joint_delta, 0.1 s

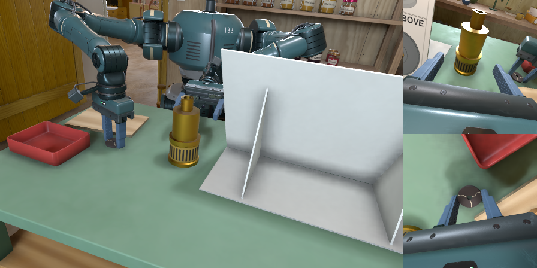R joints 108 50 -116 90 -78 79 84, 504 -298 12, 0 -1 -100, -73 -68 1, 44. L joints 102 8 -115 115 12 -76 -67, 498 -89 96, 90 -36 -25, -38 -93 0, 97. Torso joints 263. Base. Camera 1154 -183 364, -88 15 -45, 13 99 9

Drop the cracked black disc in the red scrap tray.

R500500500500500500500499 B500500500
